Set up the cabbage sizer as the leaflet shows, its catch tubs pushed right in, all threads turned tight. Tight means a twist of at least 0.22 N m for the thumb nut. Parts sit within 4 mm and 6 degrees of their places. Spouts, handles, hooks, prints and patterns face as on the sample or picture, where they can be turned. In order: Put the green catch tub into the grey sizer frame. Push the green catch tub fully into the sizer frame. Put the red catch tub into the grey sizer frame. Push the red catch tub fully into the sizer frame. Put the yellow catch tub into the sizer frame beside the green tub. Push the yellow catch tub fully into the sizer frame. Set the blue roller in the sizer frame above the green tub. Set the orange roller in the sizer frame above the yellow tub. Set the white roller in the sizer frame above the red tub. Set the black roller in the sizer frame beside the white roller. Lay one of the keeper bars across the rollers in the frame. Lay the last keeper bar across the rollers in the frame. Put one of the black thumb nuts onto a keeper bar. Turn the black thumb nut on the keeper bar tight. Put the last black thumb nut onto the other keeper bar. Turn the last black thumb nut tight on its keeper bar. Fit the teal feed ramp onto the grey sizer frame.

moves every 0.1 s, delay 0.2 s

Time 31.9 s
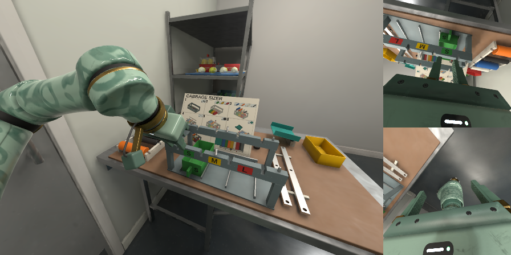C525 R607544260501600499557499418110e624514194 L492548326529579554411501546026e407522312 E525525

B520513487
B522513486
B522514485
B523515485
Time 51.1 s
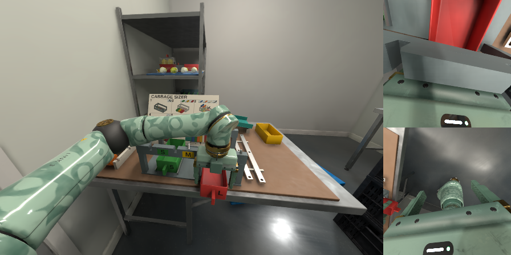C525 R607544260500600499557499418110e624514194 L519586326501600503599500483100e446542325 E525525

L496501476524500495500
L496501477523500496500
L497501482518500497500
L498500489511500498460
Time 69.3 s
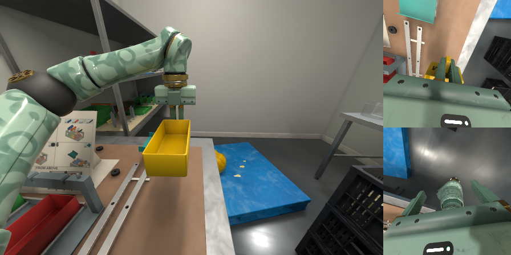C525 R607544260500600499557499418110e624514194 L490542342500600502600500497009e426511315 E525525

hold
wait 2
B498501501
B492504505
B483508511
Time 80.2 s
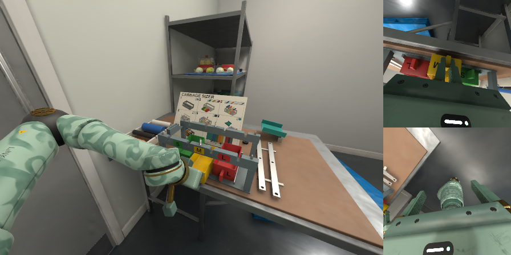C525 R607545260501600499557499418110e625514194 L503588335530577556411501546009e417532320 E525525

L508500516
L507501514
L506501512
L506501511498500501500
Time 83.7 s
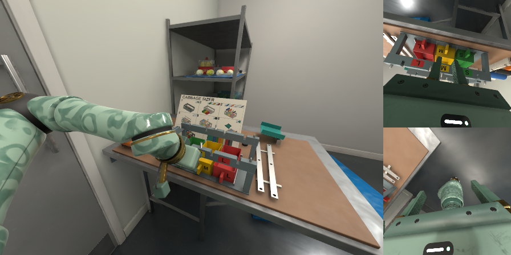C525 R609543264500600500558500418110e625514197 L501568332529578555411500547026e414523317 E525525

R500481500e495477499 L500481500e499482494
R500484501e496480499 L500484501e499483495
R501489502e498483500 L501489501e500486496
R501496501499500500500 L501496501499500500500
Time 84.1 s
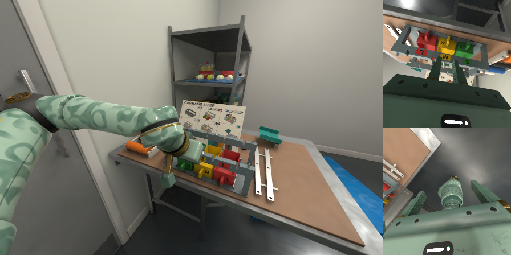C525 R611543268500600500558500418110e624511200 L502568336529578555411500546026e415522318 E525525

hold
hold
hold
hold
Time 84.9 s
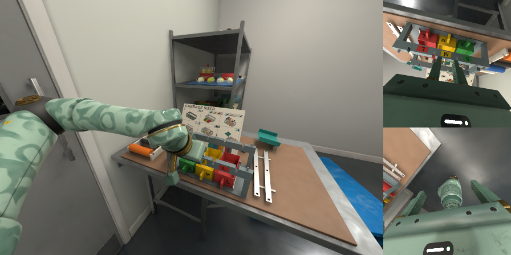C525 R612545270500600499558499418110e625513202 L504569338529579554411501546026e416524319 E525525

L499491499
hold
hold
L500500500
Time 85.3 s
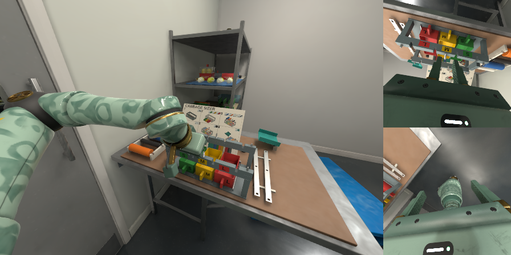C525 R612545270500600499558499418110e625513202 L503564338529579554411501546026e416522318 E525525

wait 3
B502500500
B505501500
B507502500
B509503500
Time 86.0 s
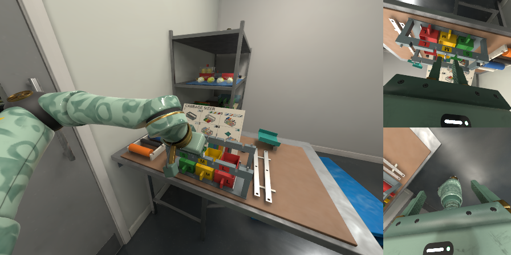C525 R612545270500600499558499418110e625513203 L504564338529579554411500546026e416522319 E525525

B511503500
B513503500
B515504501
B517505501
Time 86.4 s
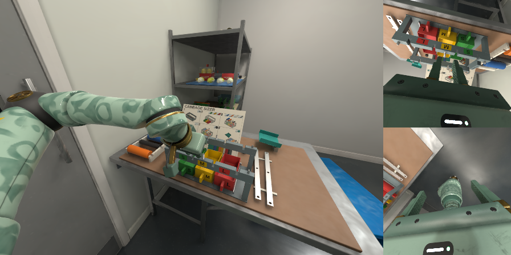C525 R612545270500600499558499418110e625513203 L504564338529579554411500546026e416522319 E525525

B520505500
B521505500
B522506501
B523506501
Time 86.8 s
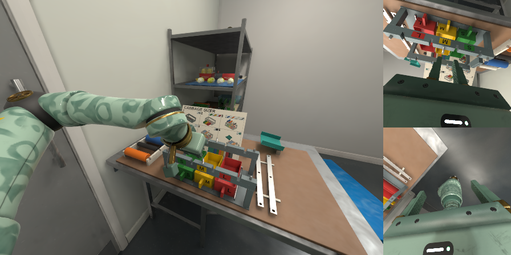C525 R612545270501600499558499418110e625513203 L504564338529579554411501546026e416522319 E525525

B524506501
B525507500
R500500500 B526507500
B527507501
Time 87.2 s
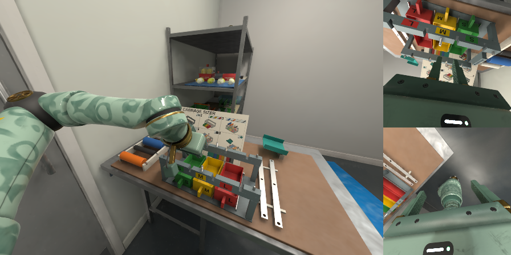C525 R612545270500600499558499418110e625513202 L503564338529579554411500546026e415522318 E525525

B527507501
B527507501
B527507501
B526507501
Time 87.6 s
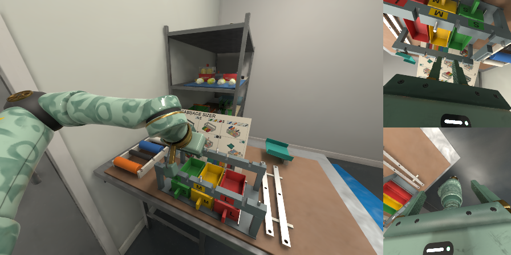C525 R612545270500600499558499418110e625513204 L503564338529579554411500546026e416522320 E525525

B526507500
B525507500
B524507500
B523506501
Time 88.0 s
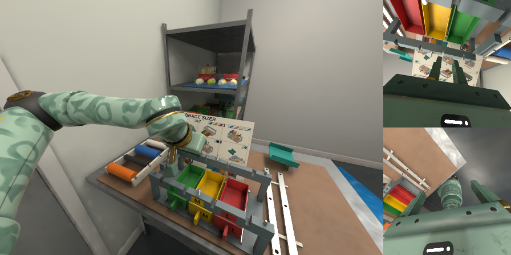C525 R612545270500600499558499418110e625513204 L503564338529579554411500546026e416522320 E525525

B522506501
B521505501
B519505500
B517504500
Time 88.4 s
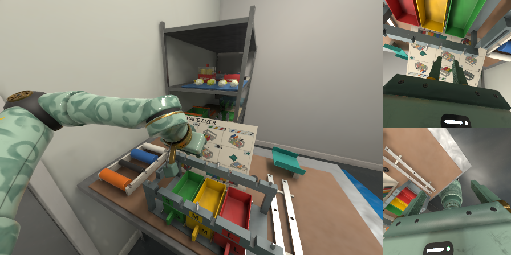C525 R612545270500600499558499418110e625513202 L503564338529579554411500546026e416522318 E525525

B515504500
B513504501
B511503501
B509502500
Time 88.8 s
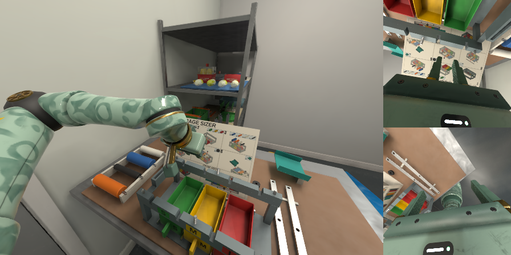C525 R612545270500600499558499418110e625513203 L503564338529579554411500546026e415522319 E525525

B507502500
B504501500
hold
hold
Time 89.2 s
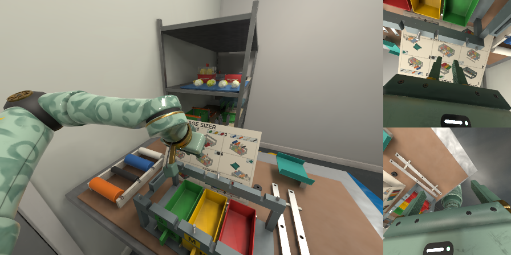C525 R612545270500600499558499418110e624513202 L503564338529579554411500546026e415522318 E525525

E499500
E493512
E482534
E473554
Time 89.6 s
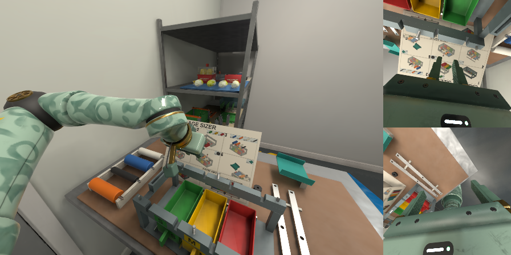C525 R612545270500600499558499418110e625513203 L503564338529579554411500546026e415522318 E525525

E472556
hold
hold
hold
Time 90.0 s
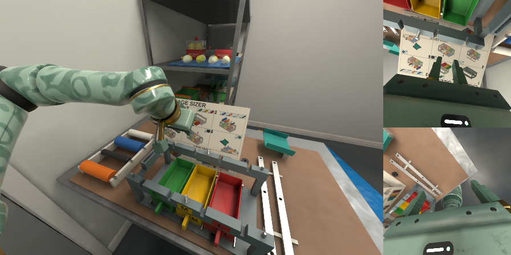C537 R607541282501600499566499425110e626508217 L492559339523579557407500537026e407518310 E519537

hold
hold
hold
hold
L492500503498495501540
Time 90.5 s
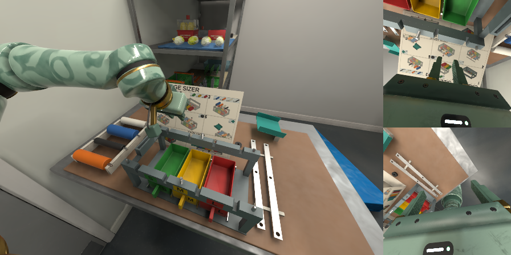C539 R606540285501600499567499426110e627508219 L490559340522579557406500535026e405517309 E518539

L482500508496489501540
L469501513493481501540
L460502517490475502511
L454504519488470501500
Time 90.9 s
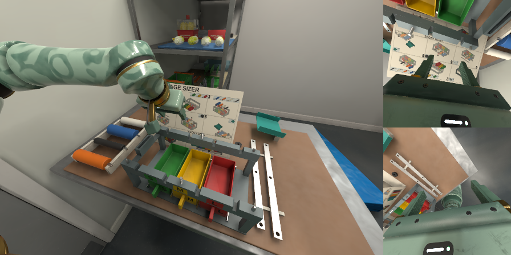C539 R606540285501600499567499426110e627508219 L482559343512582555402501520072e403516308 E518539

L452508520487468500500
L452513519487467498500
L454518518487467497500
L456523518488467495500
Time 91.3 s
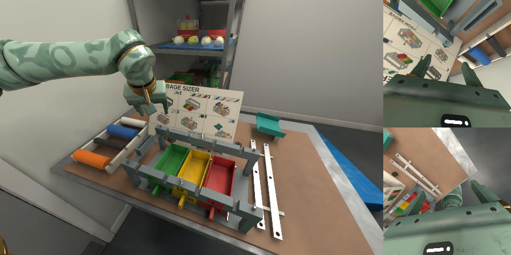C539 R606540285501600499567499426110e627508219 L460564353490593536405502469074e399518306 E518539

L459527517489468494500
L462530515490468493500
L466532514491468492500
L469532514493470491500
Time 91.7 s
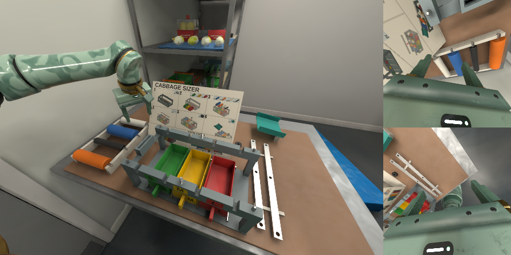C539 R606540285501600499567499426110e627508219 L445574359487598516427502432074e395525305 E518539

L473530513494472491500
L479523510496478492500
L485516507498485494500
L491509504499491497500
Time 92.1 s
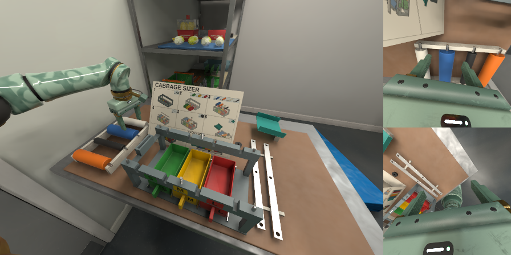C539 R606540285501600499567499426110e627508219 L433587365497600502460501408074e392533304 E518539

L495504502500495498500
L498501501
hold
hold
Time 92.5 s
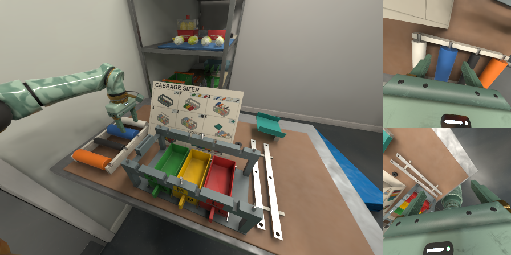C539 R606540285501600499567499426110e627508219 L430590366501600501469502405074e391534304 E518539

hold
hold
hold
L501500500
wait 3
L499506499
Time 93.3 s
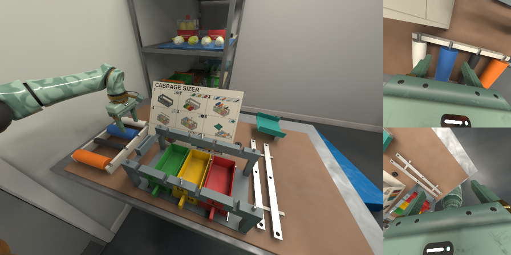C539 R606540285501600499567499426110e627508219 L430590366501600502469502405074e391535304 E518539

L499514499500501500500
L499521499
L500524499
L499523499
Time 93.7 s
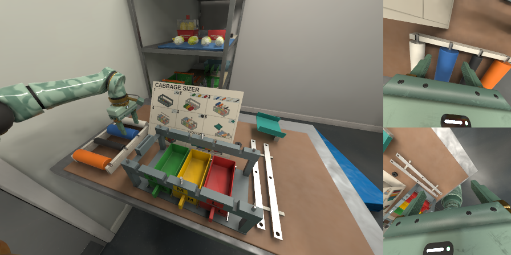C539 R606540285501600499567499426110e627508219 L430596366501600501468502405074e391537304 E518539

L499518499
L499511499
L500506499
hold
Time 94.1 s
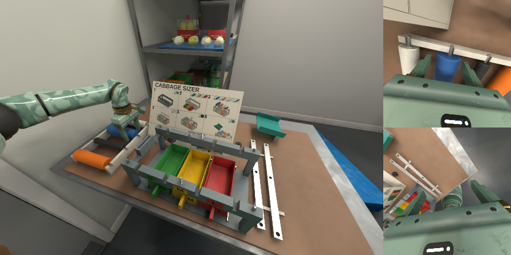C539 R606540285501600499567499426110e627508219 L430604366501600501468502405074e391540304 E518539

hold
L500499500500500500460
L500499500500500500460
L500500499500501500460
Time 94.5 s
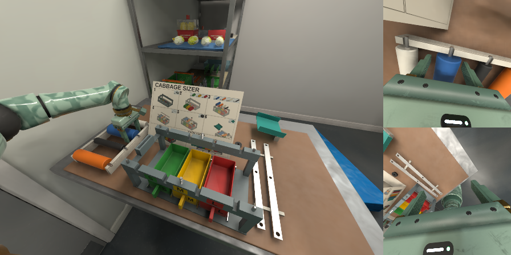C539 R606540285501600499567499426110e627508219 L430604366501600501468502405056e391540304 E518539

L500499500500501500490
L500499500500501500490
L500499500500500500490
hold
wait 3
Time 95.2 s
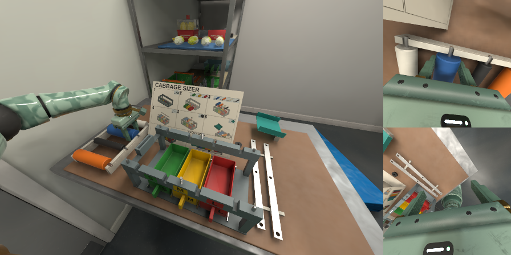C539 R606540285501600499567499426110e627508219 L430605366501600501468501405053e391540304 E518539

L500491500
L501481500
L504471498
L508466494501497501500
L515463490500487501500
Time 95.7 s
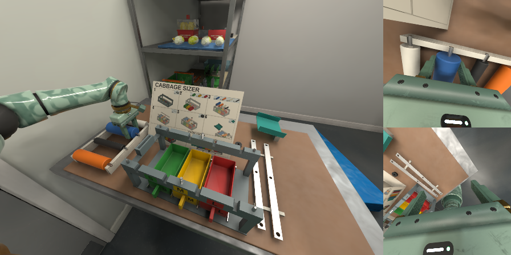C539 R606540285501600499567499426110e627508219 L431598366501600501468501405053e391538304 E518539

L522463485500476501500
L526465484500469501500
L527467483500466500500
L528470482500465500500
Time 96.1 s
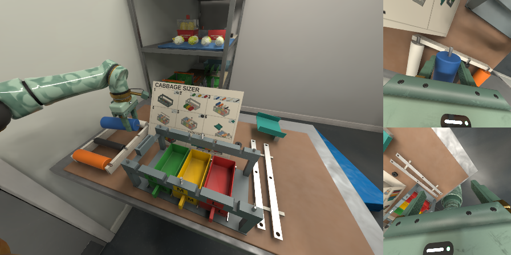C539 R606540285501600499567499426110e627508219 L439583360501600501499501400053e392533304 E518539

L529472481500464500500
L531475480500464501500
L533479479500465501500
L535483478500465500500
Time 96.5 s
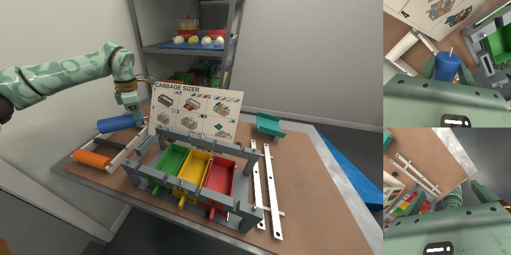C539 R606540285501600499567499426110e627508219 L453570351501600502556501417053e396529306 E518539

L535487478500466500500
L537491476499468500500
L537496476499472500500
L529503481499483501500
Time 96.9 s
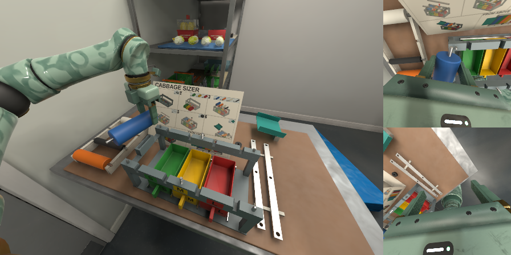C539 R606540285501600499567499426110e627508219 L467566343501600502586500449053e403528311 E518539

L519510487499493500500
L510511493
L503509497499500500500
L500505499
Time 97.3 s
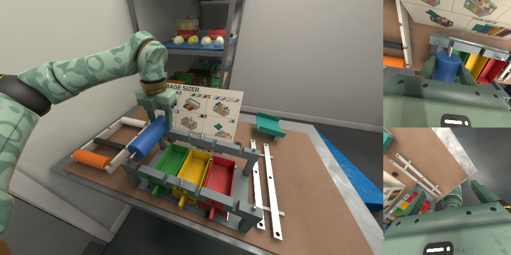C539 R606540285501600499567499426110e627508219 L476569337501600502593500464053e408531314 E518539

L500502499
hold
hold
hold
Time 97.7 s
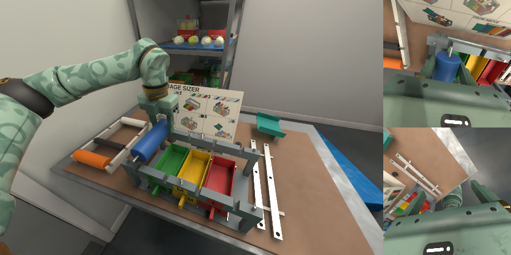C539 R606540285501600499567499426110e627508219 L476571337501600502593500464053e408532314 E518539

L499504499499500501500
L499510500
L500514500
L500516499499500500500
L500516499
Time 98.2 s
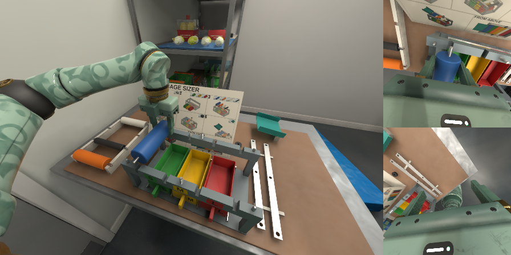C539 R606540285501600499567499426110e627508219 L476574338500600502593500464053e408534315 E518539

L499515499
L499511499
L500507499500500500515
L500503499
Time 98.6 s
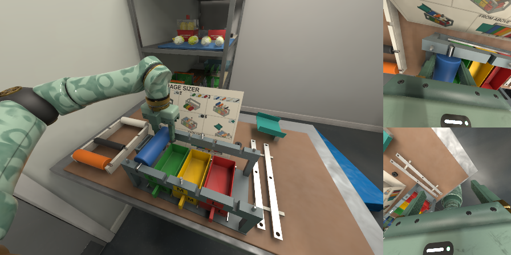C539 R606540285501600499567499426110e627508219 L476582338500600501593500464053e408538315 E518539

hold
hold
hold
hold
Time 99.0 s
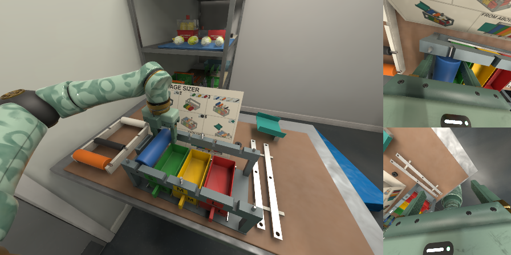C539 R606540285501600499567499426110e627508219 L476583338500600501593500464068e408539315 E518539

L500490499
L499480499
L495472499
L489470498500502500500
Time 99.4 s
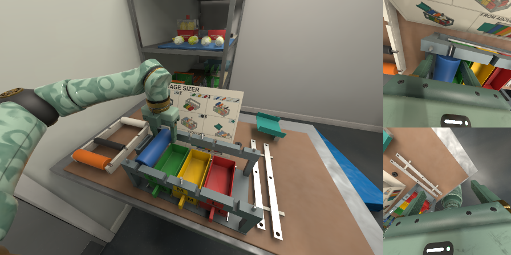C539 R606540285501600499567499426110e627508219 L476579338500600501593500464068e408536315 E518539

L474478497500507500500
L459490495500513500500
L449498494500522500500
L446502494500531500500
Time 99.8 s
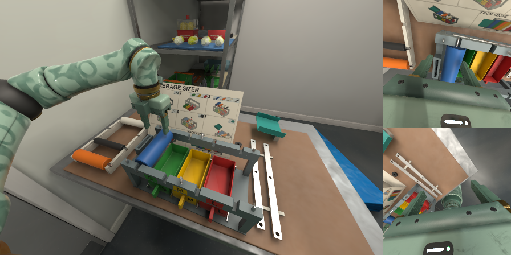C539 R606540285500600499567499426110e627508219 L465570337500600501589500455068e399532309 E518539

L446506493499535500500
L446510493499535501500
L447514494500535501500
L447518494500535500500
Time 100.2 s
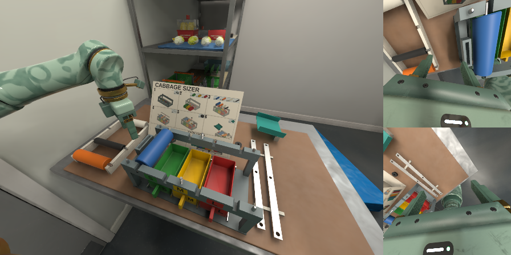C539 R606540285500600499567499426110e627508219 L442573334501600501558501418068e382533294 E518539

L449521494500535500500
L451524494500535501500
L454525495500533501500
L458524495500530500500
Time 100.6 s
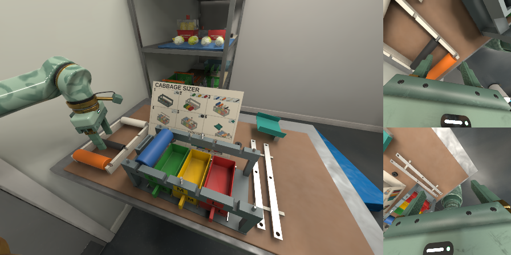C539 R606540285500600499567499426110e627508219 L420582332501600501509501400068e371539278 E518539

L468519496500524500500
L478513497500517501500
L487507498500511501500
L492504499500506500500
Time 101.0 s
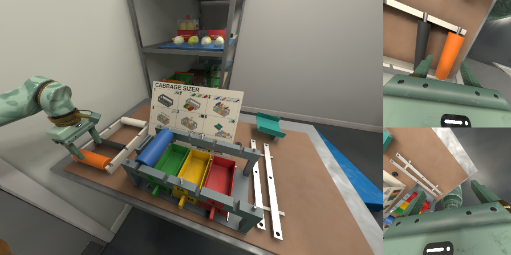C539 R606540285501600499567499426110e627508219 L406591330500600501473501404068e367542268 E518539

hold
hold
hold
L500506500500500501500
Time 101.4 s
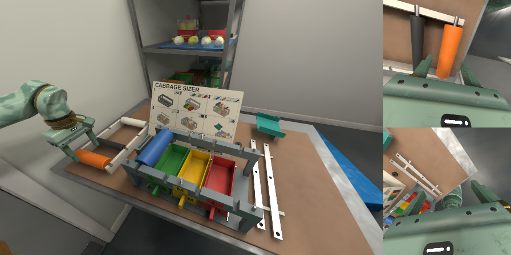C539 R606540285501600499567499426110e627508219 L403592330501600501468501405068e367542266 E518539

L499513500
L499520499
L499524499501500500500
L499522500
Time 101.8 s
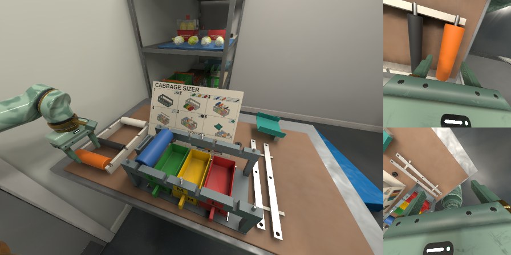C539 R606540285501600499567499426110e627508219 L403597330500600501468501405068e367543266 E518539

L499517499
L500511499
L500506500
hold
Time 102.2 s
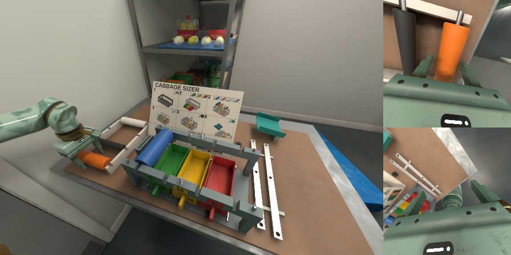C539 R606540285501600499567499426110e627508219 L403606330500600502468501405068e367543266 E518539

hold
L500499499500500500460
L500499499500500500460
L500500500500500500460
L500500500e501503500
Le501503499
hold
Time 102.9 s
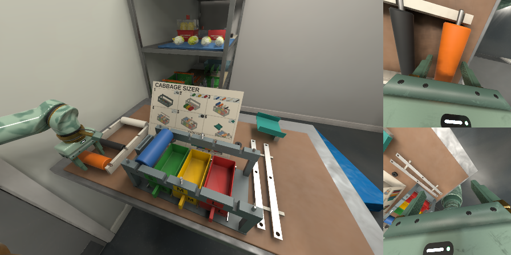C539 R606540285501600499567499426110e627508219 L403606330500600502468502405068e367543266 E518539

L500499500500500500460
L500499500500500500490
L500499500500500500490
L500499500500500500490
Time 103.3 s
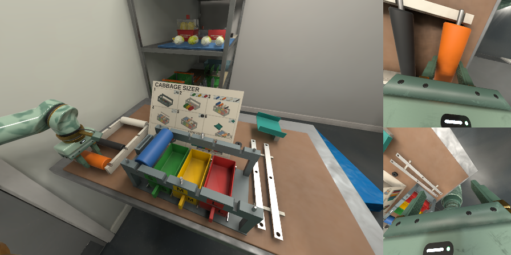C539 R606539285501600499567499426110e627507219 L403606330500600502468501405045e367543266 E518539

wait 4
L500490499
L501481499
L505474499
L511469498500499500500
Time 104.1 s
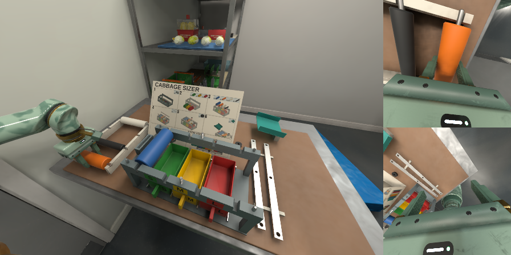C539 R606539285501600499567499426110e627507219 L403603330500600502468501405045e367543266 E518539

L523466496500493500500
L534467495500487500500
L541468494500480500500
L543468493500474500500
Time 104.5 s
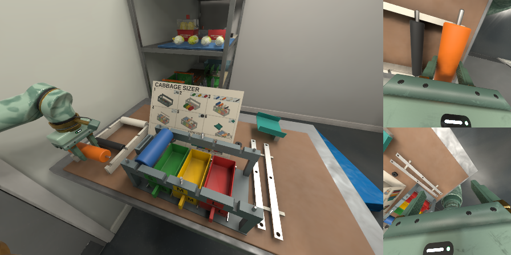C539 R606539285501600499567499426110e627507219 L410590329500600502475502403045e368541270 E518539

L544467492500472499500e514487530
L545468492500471499500e516483531
L545471493500471500500e520481533
L547475493500471500500e523482535
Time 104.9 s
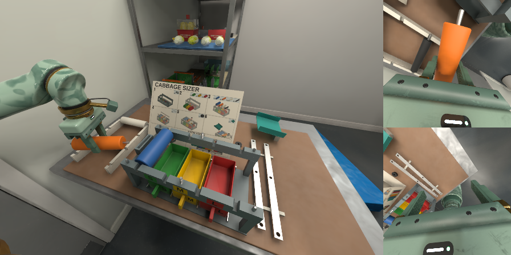C539 R606540285501600499567499426110e627508219 L429577326500600502512502401045e374537283 E518539

L550480493500471499500e529484535
L552484492500471499500
L553489492501470499500
L554495491501471499500
